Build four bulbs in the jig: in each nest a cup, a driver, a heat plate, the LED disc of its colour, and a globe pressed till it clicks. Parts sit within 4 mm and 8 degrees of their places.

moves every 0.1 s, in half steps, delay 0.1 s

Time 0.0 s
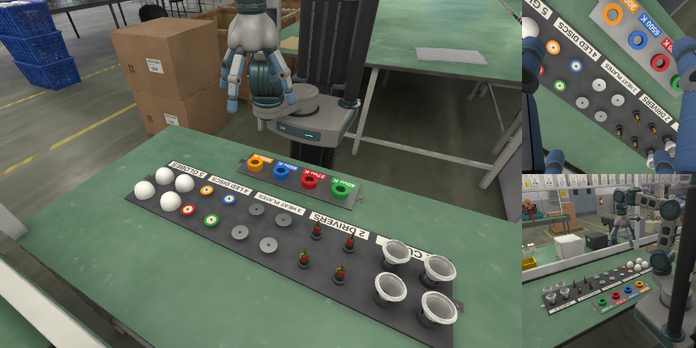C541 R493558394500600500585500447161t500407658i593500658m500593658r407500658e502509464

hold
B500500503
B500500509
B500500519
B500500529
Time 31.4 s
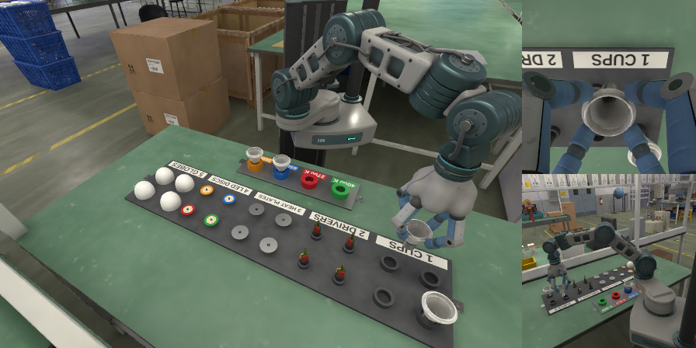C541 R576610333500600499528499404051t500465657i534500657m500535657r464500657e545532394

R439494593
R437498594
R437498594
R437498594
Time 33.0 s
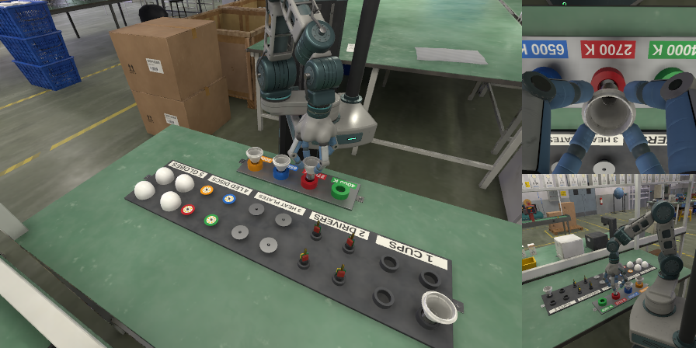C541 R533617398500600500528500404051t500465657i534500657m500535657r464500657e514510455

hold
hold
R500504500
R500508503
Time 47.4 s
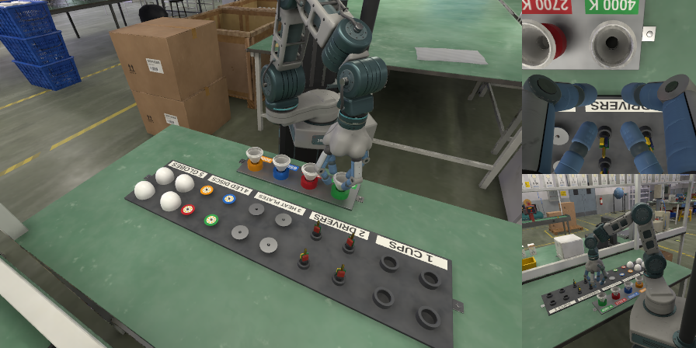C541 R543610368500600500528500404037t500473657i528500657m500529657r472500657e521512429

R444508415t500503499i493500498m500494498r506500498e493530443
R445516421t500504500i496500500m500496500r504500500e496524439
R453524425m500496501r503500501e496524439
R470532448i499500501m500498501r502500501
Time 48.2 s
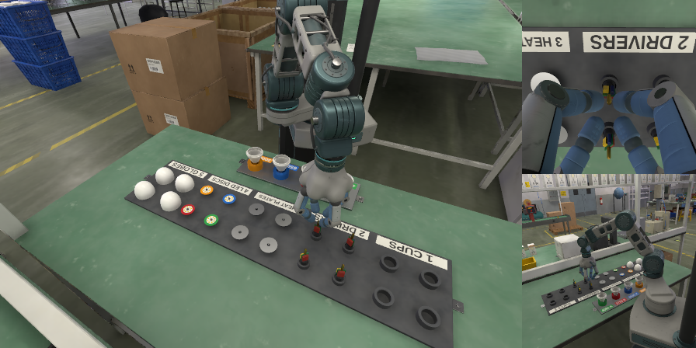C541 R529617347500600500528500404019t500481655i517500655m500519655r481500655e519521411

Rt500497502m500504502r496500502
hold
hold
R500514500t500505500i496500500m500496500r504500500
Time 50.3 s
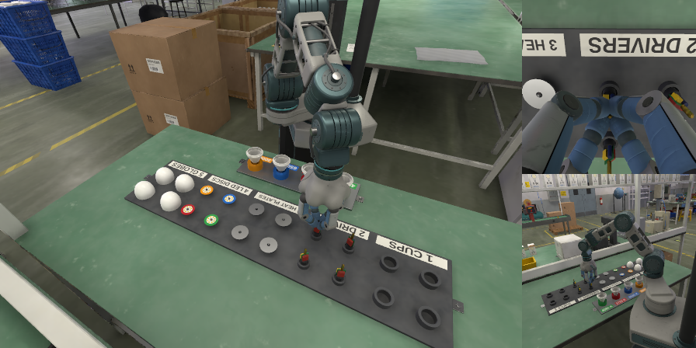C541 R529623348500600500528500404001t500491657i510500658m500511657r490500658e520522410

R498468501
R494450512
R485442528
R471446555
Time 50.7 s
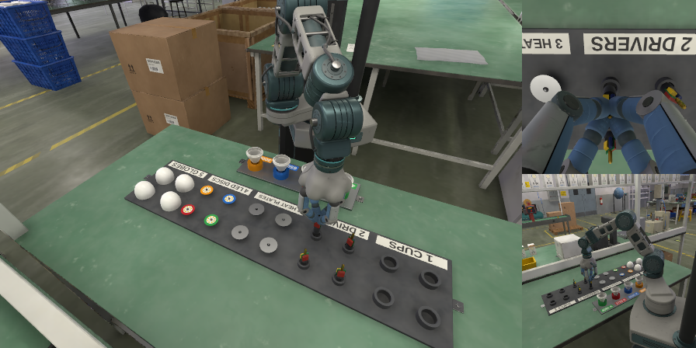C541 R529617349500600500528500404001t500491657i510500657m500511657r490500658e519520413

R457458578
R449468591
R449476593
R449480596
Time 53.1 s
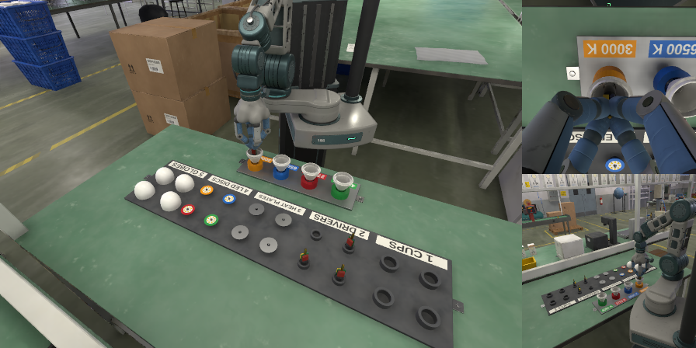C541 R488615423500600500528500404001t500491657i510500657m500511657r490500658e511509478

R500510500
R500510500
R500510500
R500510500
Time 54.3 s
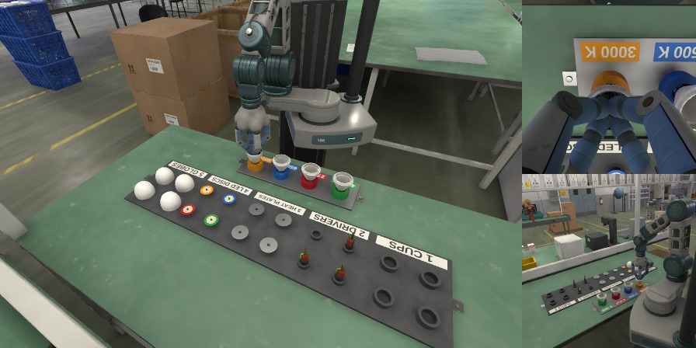C541 R489621423500600500528500404001t500491657i510500657m500511657r490500658e509509474

hold
hold
hold
hold
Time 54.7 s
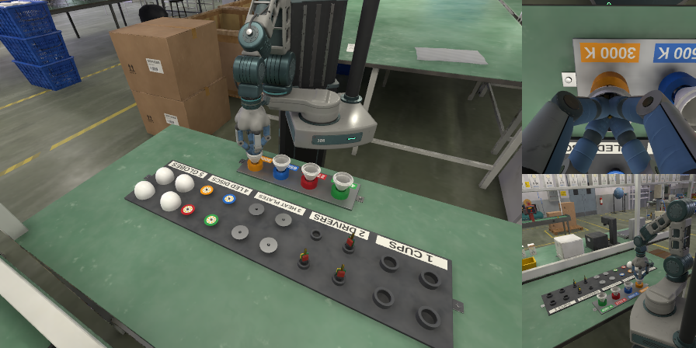C541 R489622423500600500528500404001t500491657i510500657m500511657r491500658e509509474

R500498500t500504498i492500496m500492496r508500496
R500496500t500501500i499500500m500501500r501500500
R499492498t500498500i502500500m500502500r498500500
R500488500t500496500i504500500m500504500r496500500
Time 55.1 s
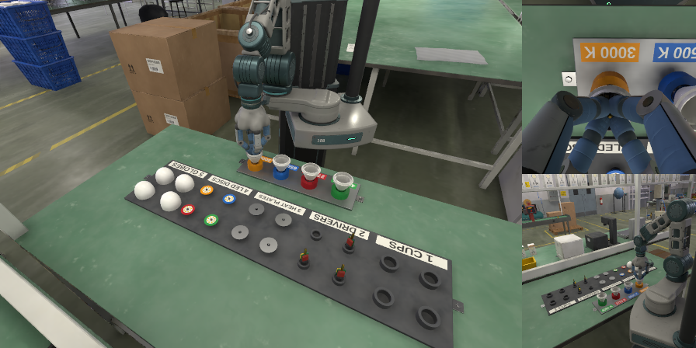C541 R489621423500600500528500404003t500491658i511500658m500513658r489500658e509509474

R500480500t500489499i510500499m500510499r489500499
R502470496t500488500i511500499m500511500r488500499
R507464475m500507500r492500499
R515464452i504500500m500502500
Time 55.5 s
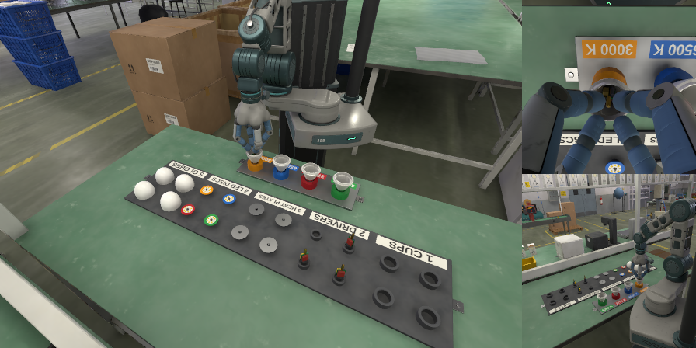C541 R489616422500600500528500404024t500479657i521500657m500522657r479500657e510509477

R522474425t500499500r499500500
R529482407
R534490399
R534494399
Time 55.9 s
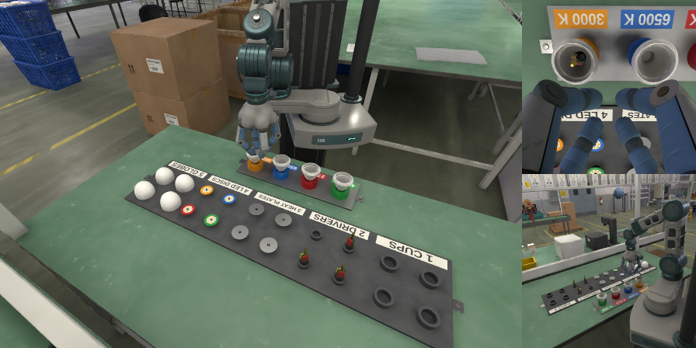C541 R494611405500600500528500404027t500477657i523500657m500523657r477500657e508509468

R532496398
R532498398e497520414
R532500398
R532502401
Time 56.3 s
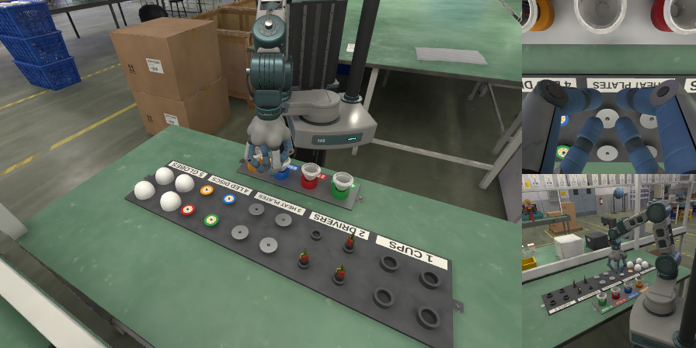C541 R501610384500600501528501404027t500477657i523500657m500523657r477500657e507511450

R531502396
R532504398
R532504401
R532504398
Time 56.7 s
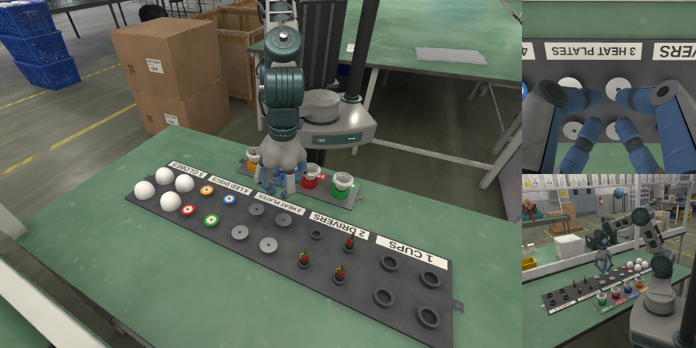C541 R508610362500600501528501404027t500477657i523500657m500523657r477500657e509516430

R532506398
R532510401
R531516403
R529520410
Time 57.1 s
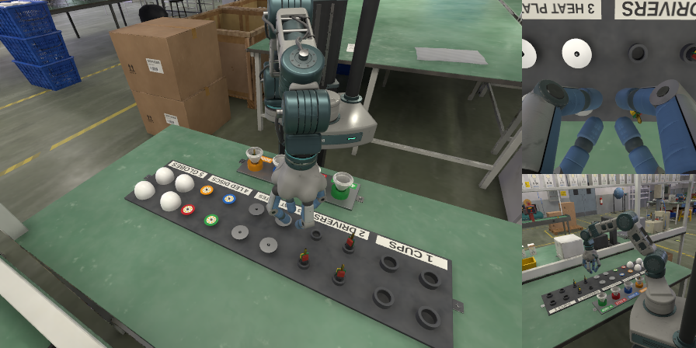C541 R515612340500600501528501404027t500477657i523500657m500523657r477500657e513523411

R521526433e515540442
R512526462
R504518485
hold
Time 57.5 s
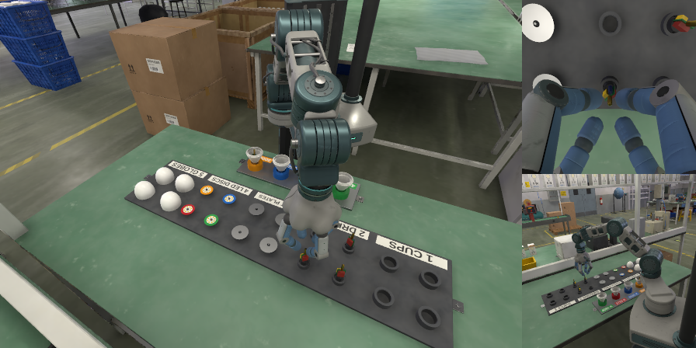C541 R519617328500600501528501404027t500477657i523500657m500523657r477500657e516531397

hold
hold
hold
R498512501t500504500i496500500m500496500r504500500
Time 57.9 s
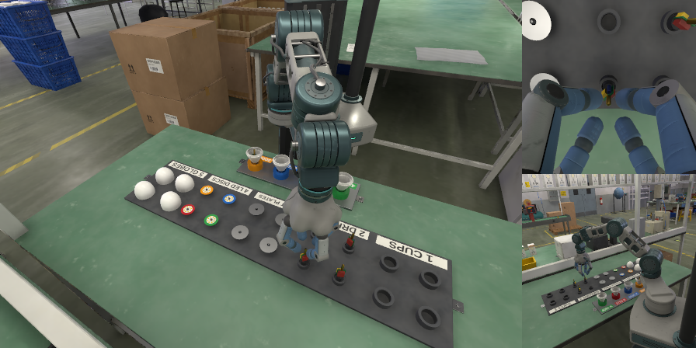C541 R519618328500600500528500404027t500477657i523500657m500523657r477500657e516531397

R498526501
R498530501t500504500i495500500m500496500r504500500
R498524501t500505500i495500500m500496500r504500500
R500512500i495500500m500496500r504500500
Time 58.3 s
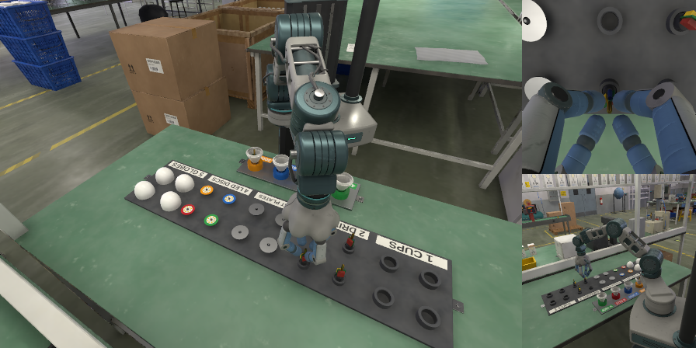C541 R518623328500600500528500404017t500482657i518500657m500518657r482500657e516533396

Rt500505500i495500500m500496500r504500500
R500500500t500505500i495500500m500495500r504500500
Rt500505500i495500500m500495500r504500500
Rt500505500i495500500m500495500r504500500
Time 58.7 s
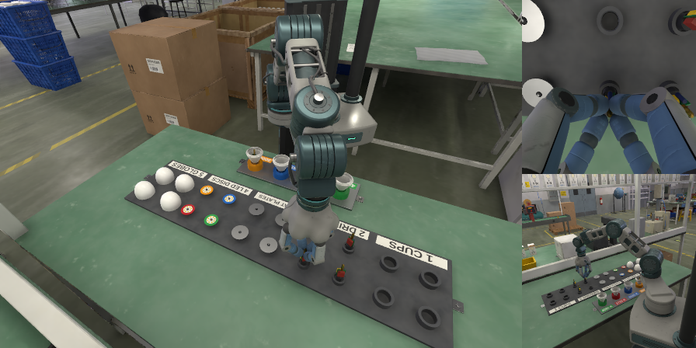C541 R518623328500600500528500404006t500488658i512500658m500513657r486500657e516533396

Rt500505500i495500500m500495500r505500500
Rt500501500i499500500m500499500r505500500
Rt500502499i498500499m500497499r502500499
Rt500506496i491500495m500491495r506500496
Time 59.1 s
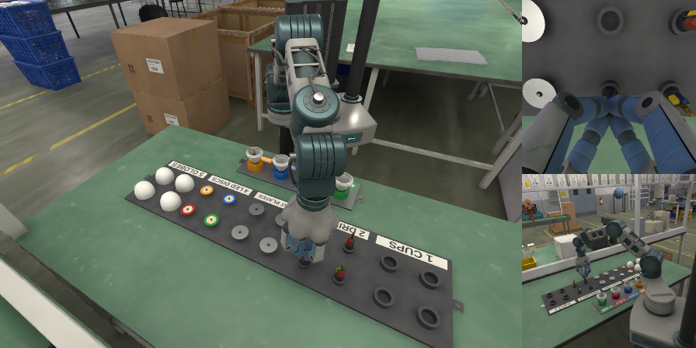C541 R518623328500600500528500404004t500490659i511500659m500512659r489500658e516533396

Rt500510495i486500492m500486492r511500493
Rt500508496i487500493m500487493
Ri489500494
R500496500
R500484500
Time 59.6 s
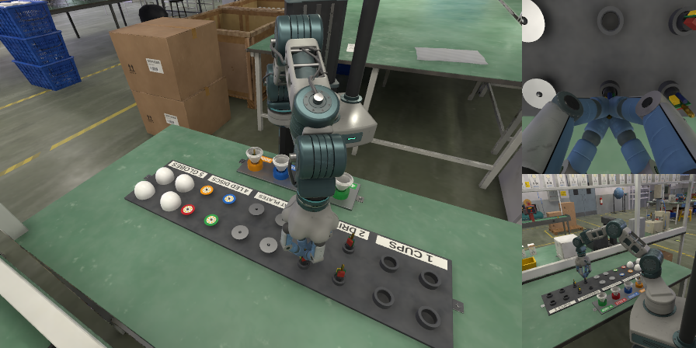C541 R518623328500600500528500404001t500491658i509500657m500511658r489500657e516533396

R501468502
R501452514
R498442531
R494446561
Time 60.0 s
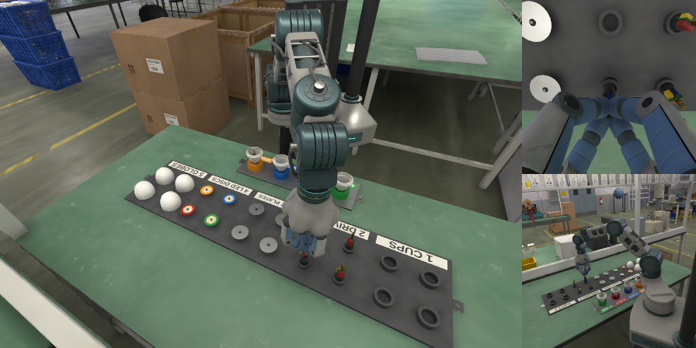C541 R518616330500600500528500404001t500491658i509500657m500511658r489500657e516528401

R490458586
R491468600
R492474605t500509495i487500493m500485492r512500493
R490480606t500510495i485500492m500484491r514500493
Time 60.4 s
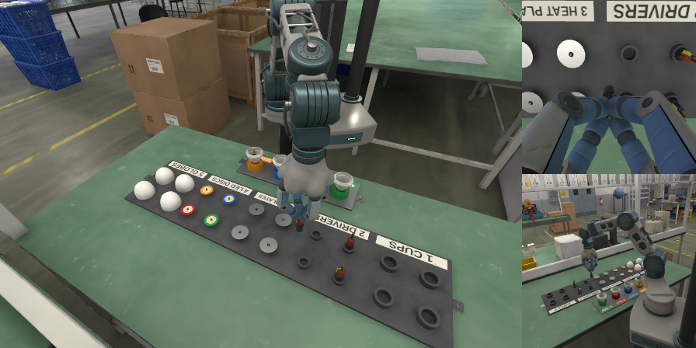C541 R517607348500600499528499404001t500491658i509500657m500511658r489500657e513518420

R490484606t500510494i484500491m500483490r514500492
R490486609
R491486607i485500491
R491488607
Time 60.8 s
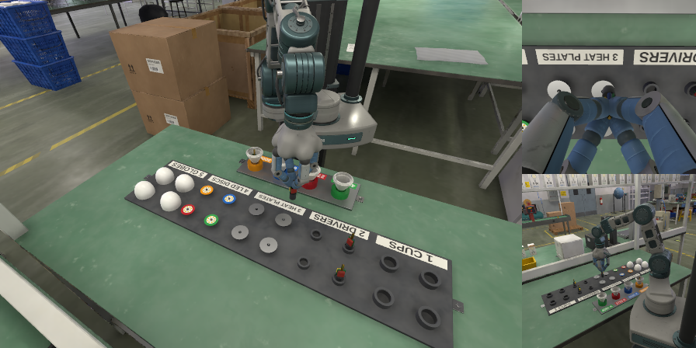C541 R515604368500600499528499404000t500492657i509500657m500511658r490500657e511513436

R491490607
R490494609
R490498609
R490506603
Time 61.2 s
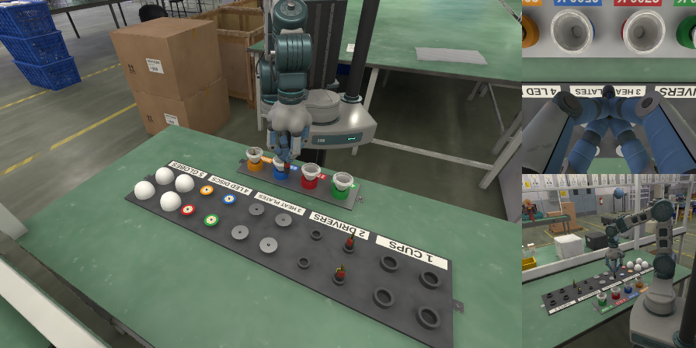C541 R513602391500600499528499404000t500492657i509500657m500511658r490500657e510509458

R492516592
R494536563
R497552534
R499554513
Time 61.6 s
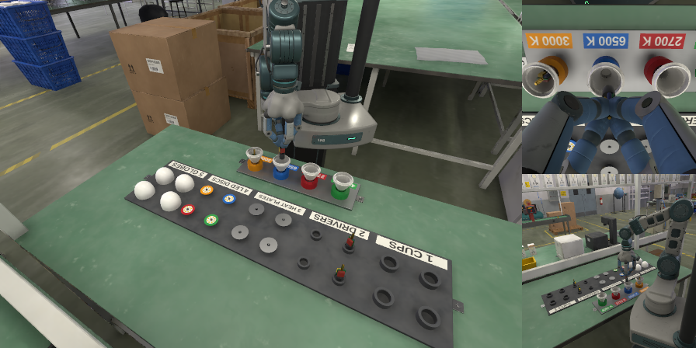C541 R511607410500600499528499404000t500491657i509500657m500511658r490500657e509509474

R500546503
R500526500
hold
hold
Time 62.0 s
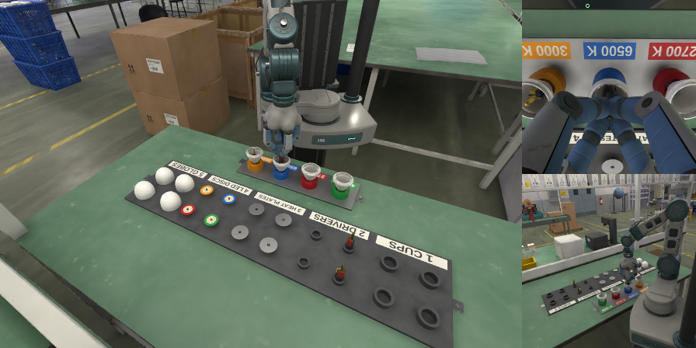C541 R511615411500600500528500404000t500492657i509500657m500511658r490500657e509509470

hold
hold
R500502500
R500506500
R499510498
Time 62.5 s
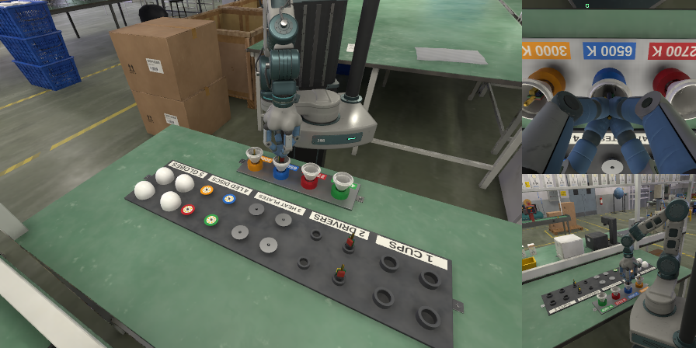C541 R511616411500600500528500404000t500492657i509500657m500511658r490500657e509509470

R499510498
R500510500
R501510502
R500510500
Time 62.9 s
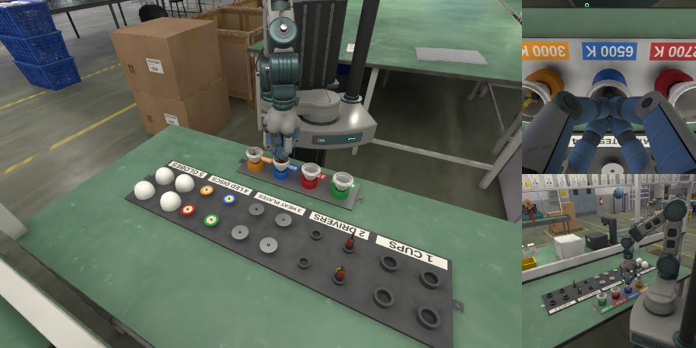C541 R511618411500600500528500404000t500491657i509500657m500511658r490500657e509509468

R500510500
R500510500
R500510500
R500510500t500509496i485501492r515501492
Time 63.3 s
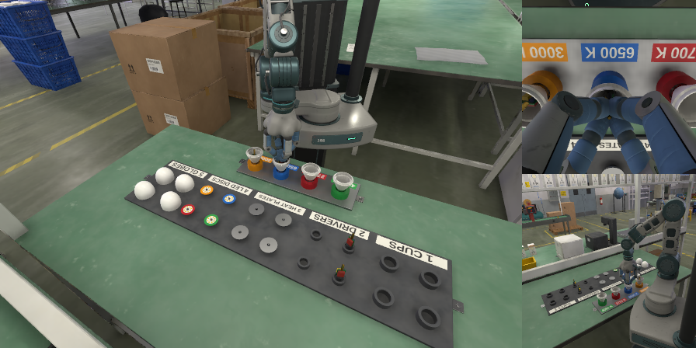C541 R511620411500600500528500404000t500491657i509500657m500511658r490500657e509509467

R500510500e506506495
R500506500
hold
Rt500509495i485501491r515501491
